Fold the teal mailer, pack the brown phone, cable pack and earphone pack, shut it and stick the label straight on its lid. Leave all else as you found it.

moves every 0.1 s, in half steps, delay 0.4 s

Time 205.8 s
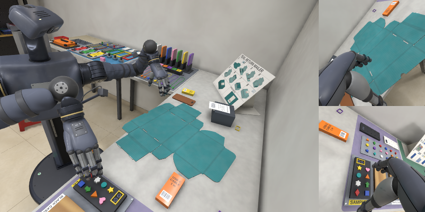C534 R463610332500600500562500421096t515488623i521606624m504606625r487607622l472604602e378584316 L509607448500600500438500579096t515512623i521394624m504394625r487393622l472396602e475613522

hold
R500498500 L500498500
R500490500e500490500 L500490500e500490500
R500480500e500480500 L500480500e500480500
R498472501e500472500 L498472501e498472501
R498464501e500466500 L497464500e500466500
R500456500e500458500 L499456498e503458497
R500450500e500452500 L500450500e506454498
R500452500e500456500 L500452500e504456499
R499458498e500460500 L500458500e502460499
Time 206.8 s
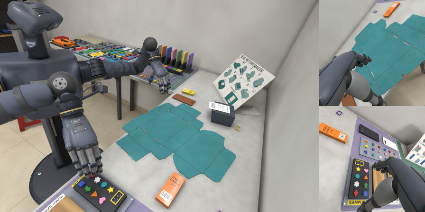C534 R463606332500600500562500421096t515488623i521606624m504606625r487607622l472604602e378580316 L509603448500600500438500579096t515512623i521394624m504394625r487393622l472396602e475609522

R499462498e499460498 L500460500e498460501
R500462500e500460500 L500460500e498460501
R500458500e500460500 L500460500e500460500
R500460500e500460500 L500462500e498460501
R500460500e500460500 L500460500e500460500
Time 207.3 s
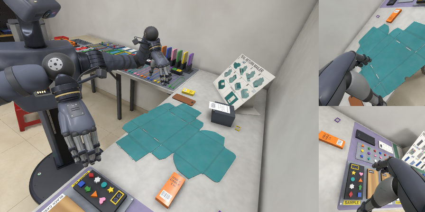C534 R463593332500600500562500421096t515488623i521606624m504606625r487607622l472604602e378568316 L509590448500600500438500579096t515512623i521394624m504394625r487393622l472396602e476597521

R500462500e500462500 L497460500e500462500
R500460500e500460500 L497458500e502460499
R498460501e500460500 L500460500e500460500
R498458501e500460500 L500460500e500460500
R500462500e500462500 L500462500e498462501
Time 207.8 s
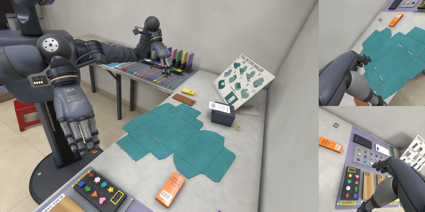C534 R463582332500600500562500421096t515488623i521606624m504606625r487607622l472604602e378557316 L509579448500600500438500579096t515512623i521394624m504394625r487393622l472396602e476585521

R499462498e500460500 L500460500e500460500
R499464498e500462500 L500464500e498462501
R500462500e500464500 L500464500e500464500
R500464500e500464500 L500464500e500466500
R500462500e500462500 L500462500e500462500
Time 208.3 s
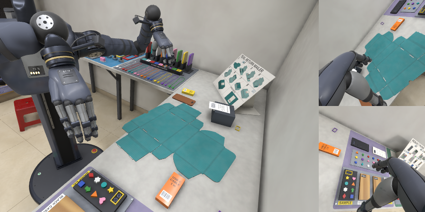C534 R463571332500600500562500421096t515488623i521606624m504606625r487607622l472604602e378546316 L509567448500600500438500579096t515512623i521394624m504394625r487393622l472396602e476574521

R500460500e500462500 L499460498e500462500
R500460500e500460500 L497460500e500460500
R500462500e500462500 L498462501e498462501
R499462498e500464500 L500462500e500462500
R498466501e499466498 L500466500e498464501
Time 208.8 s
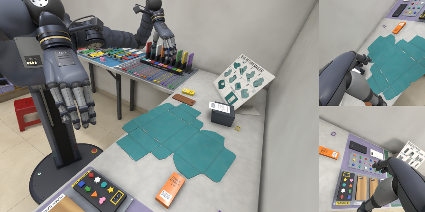C534 R463561332500600500562500421096t515488623i521606624m504606625r487607622l472604602e378535316 L509557448500600500438500579096t515512623i521394624m504394625r487393622l472396602e476564521

R498476501e499470498 L500474500e493470503
R500484500e499478498 L500484500e493478503
hold
hold
L500498500
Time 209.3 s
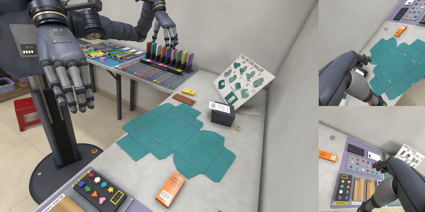C534 R463550332500600500562500421096t515488623i521606624m504606625r487607622l472604602e378525316 L509547448500600500438500579096t515512623i521394624m504394625r487393622l472396602e476553521

hold
hold
hold
B500500497
B500500490
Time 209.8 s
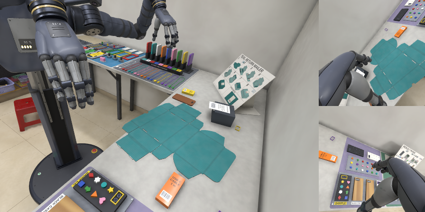C534 R463548332500600500562500421096t515488623i521606624m504606625r487607622l472604602e378522316 L509545448500600500438500579096t515512623i521394624m504394625r487393622l472396602e475550522

B500500481
B500500473
R496500495 L499498496 B500500466
B500500459
B500500452
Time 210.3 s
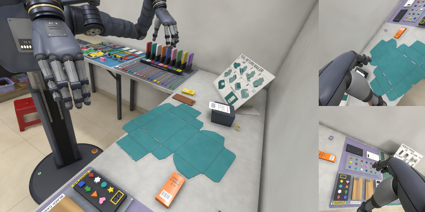C534 R461548330500600500560500420096t515488623i521606624m504606625r487607622l472604602e376522316 L510545446500600500440500580096t515512623i521394624m504394625r487393622l472396602e476550521

L499500498 B500500446
R497498500 B500500441
B500500436
B500500431
L497498500 B500500427
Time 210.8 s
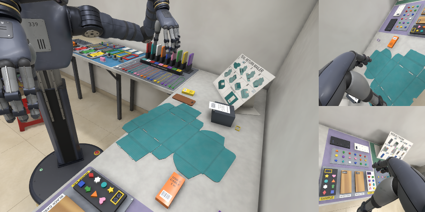C534 R443548317500600500547500412096t515488623i521606624m504606625r487607622l472604602e359522316 L509545424500600500453500588096t515512623i521394624m504394625r487393622l472396602e487550505

B500500424
B500500421
B500500420
R497500500 B500500419
B500500419
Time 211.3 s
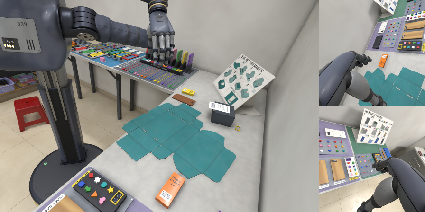C534 R409548303500600500523500403096t515488623i521606624m504606625r487607622l472604602e329522323 L501545388500600500477500597096t515512623i521394624m504394625r487393622l472396602e501550473

B500500419
B500500420
B500500423
B500500426
L500500500 B500500430
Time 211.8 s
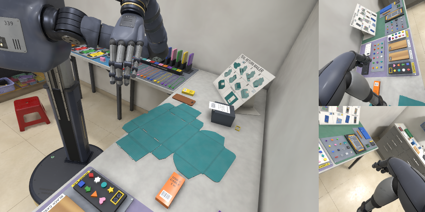C534 R366548297500600500492500400096t515488623i521606624m504606625r487607622l472604602e296522342 L480545350500600500508500600096t515512623i521394624m504394625r487393622l472396602e506550432

B500500434
B500500439
R503500500 B500500444
B500500451
B500500457
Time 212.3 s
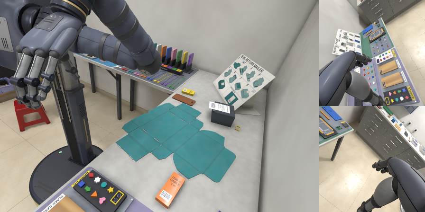C534 R327548305500600500464500407096t515488623i521606624m504606625r487607622l472604602e272522368 L451545323500600500537500593096t515512623i521394624m504394625r487393622l472396602e499550393

L503500503 B500500464
B500500471
R503498500 B500500479
B500500487
L503500500
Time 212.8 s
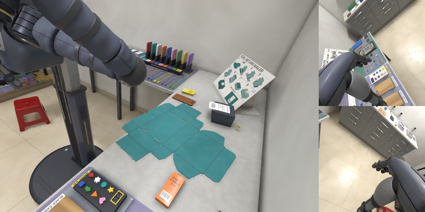C534 R302548316500600500446500416096t515488623i521606624m504606625r487607622l472604602e260522389 L427545309500600500554500584096t515512623i521394624m504394625r487393622l472396602e487550368

R502500499 B494500500
B482500501
B468500500
L507494512 B457500500
B448500500
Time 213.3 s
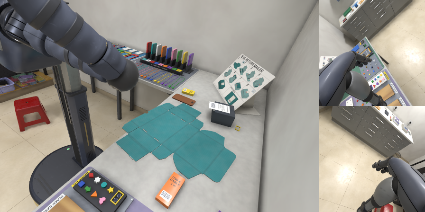C534 R296548320500600500441500419096t515488623i521606624m504606625r487607622l472604602e257522397 L420545307500600500559500581096t515512623i521394624m504394625r487393622l472396602e482550360

B442500500
B440500500
B441500500
B446500500
B453500500
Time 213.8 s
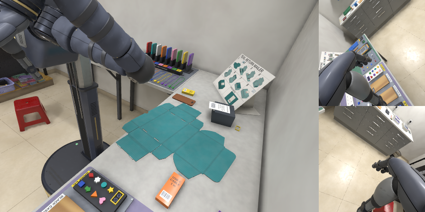C534 R309548338500600500441500419096t515488623i521606624m504606625r487607622l472604602e269522412 L433544325500600500559500581096t515512623i521394624m504394625r487393622l472396602e493550375

B463500500
B475500500
B489500500
B498500502
B501500507
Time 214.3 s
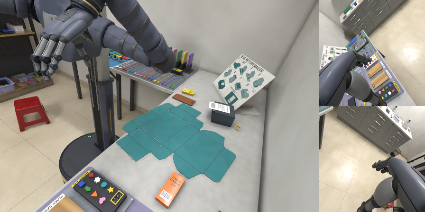C534 R327548362500600500441500419096t515488623i521606624m504606625r487607622l472604602e287522437 L451544350500600500559500581096t515512623i521394624m504394625r487393622l472396602e511550400

B501500515
B500500522
R507496505 B500500528
L505500503 B500500533
R502500499 B500500539
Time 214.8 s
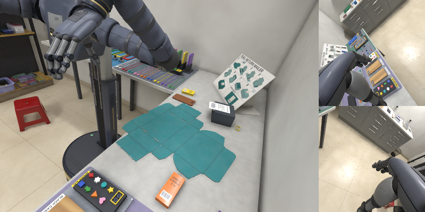C534 R330548364500600500442500418096t515488623i521606624m504606625r487607622l472604602e291522442 L455545352500600500558500582096t515512623i521394624m504394625r487393622l472396602e516550406

B500500544
B500500550
B500500555
B500500560
R503500500 B500500564
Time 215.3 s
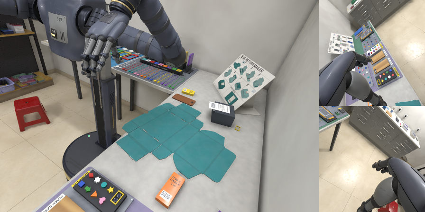C534 R346548356500600500453500412096t515488623i521606624m504606625r487607622l472604602e296522429 L471545360500600500547500588096t515512623i521394624m504394625r487393622l472396602e524551420

L501500502 B500500568
B500500571
B500500574
B500500577
B500500579
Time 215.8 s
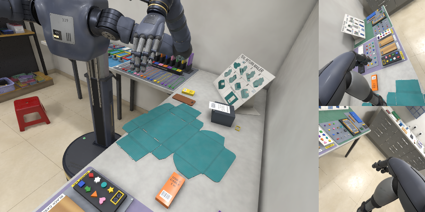C534 R377548346500600500475500403096t515488623i521606624m504606625r487607622l472604602e310522407 L497545379500600500526500597096t515512623i521394624m504394625r487393622l472396602e534551447

B500500581
B500500582
B500500583
B500500583
B500500583
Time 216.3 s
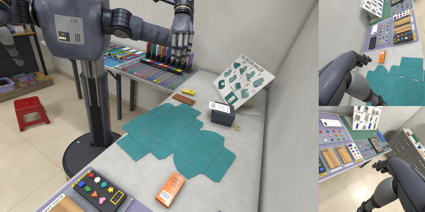C534 R418548344500600500504500400096t515488623i521606624m504606625r487607622l472604602e336522383 L523545411500600500496500600096t515512623i521394624m504394625r487393622l472396602e539551486

B500500582
B500500581
B500500579
B500500576
B500500574
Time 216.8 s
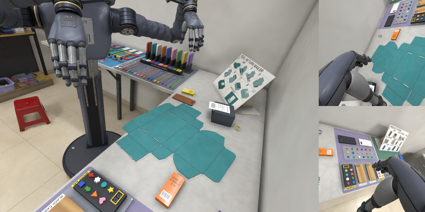C534 R461548355500600500535500406096t515488623i521606624m504606625r487607622l472604602e371522366 L540545452500600500465500594096t515512623i521394624m504394625r487393622l472396602e530551528

B500500571
B500500567
B500500562
B500500558
B500500553
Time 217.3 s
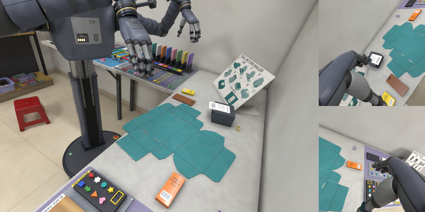C534 R495548377500600500561500421096t515488623i521606624m504606625r487607622l472604602e407522362 L542545493500600500439500579096t515512623i521394624m504394625r487393622l472396602e511551564

B500500548
B500500543
L500500497 B500500538
B500500531
R499500496 B500500525
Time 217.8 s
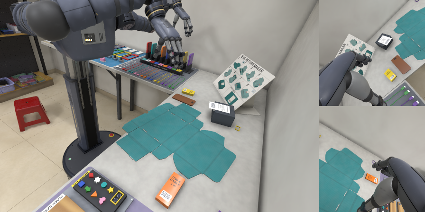C534 R517548401500600500578500437096t515488623i521606624m504606625r487607622l472604602e435522366 L536545524500600500422500563096t515512623i521394624m504394625r487393622l472396602e488551587

B500500519
L500498497 B500500513
R499500498 L500498497 B500500506
hold
R499500498
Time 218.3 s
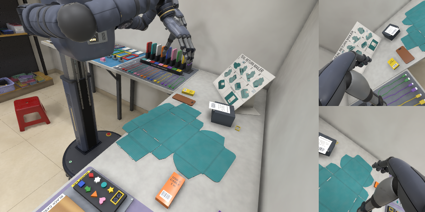C534 R526548415500600500585500447096t515488623i521606624m504606625r487607622l472604602e451522371 L530545540500600500415500553096t515512623i521394624m504394625r487393622l472396602e473551597

hold
hold
hold
hold
R500502503503500500500
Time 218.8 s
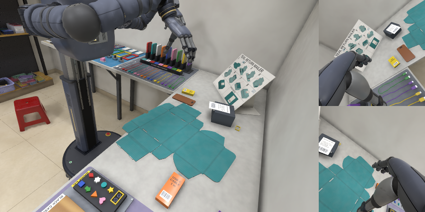C534 R527548417500600500586500449096t515488623i521606624m504606625r487607622l472604602e453522372 L529544542500600500414500551096t515512623i521394624m504394625r487393622l472396602e471550599

R501506507507498499500
R501512517513498500500
R501516527520496502500e502514499
R502520537527494501500e500516497
R501522546535496502500e498522494
R500520554544496503500e498526494
R499518560549496504500e497534493
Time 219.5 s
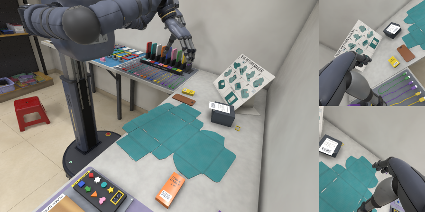C534 R527550419500600505586503449096t515488623i521606624m504606625r487607622l472604602e453524371 L529544542500600500414500551096t515512623i521394624m504394625r487393622l472396602e471550599

R497514567556498506500e495538491
R494506572565502507500e492542491
R492492573572506509500e488548489
R490480573578508514500e487552490
R489466568585510519500e485556491
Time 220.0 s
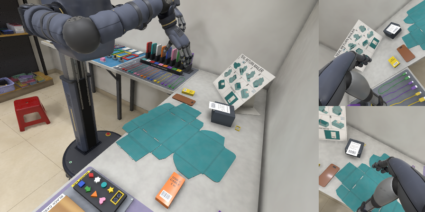C534 R528555434497591540588522458096t515488623i521606624m504606625r487607622l472604602e453530370 L529544542500600500414500551096t515512623i521394624m504394625r487393622l472396602e470550599

R491452559591514527500e485558494
R493436545597518534500e479562494
R493428526605522544500e476566496
R498426504610522553500e472570497
R505428478613520563500e470570501
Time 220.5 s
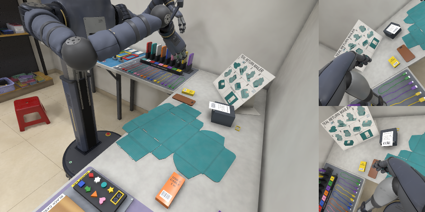C534 R525550456494543590582554480096t515488623i521606624m504606625r487607622l472604602e450544368 L529545542500600500414500551096t515512623i521394624m504394625r487393622l472396602e470550599

R515440452615518569500e467572504
R525462426617518575500e463572505
R534488405620516578500e457570507
R538520392621514579500
R534558387621512582500
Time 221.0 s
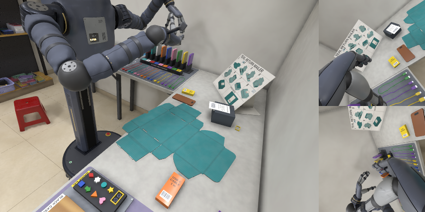C534 R526527461517448583552577538096t515488623i521606624m504606625r487607622l472604602e444561367 L529544542500600500414500551096t515512623i521394624m504394625r487393622l472396602e471550599

R527592390621512582500
R516620399618514582500e449558513
R500644415615518582500e448550512
R483656434610520578500e446546516
R465656451602524572500e447542517
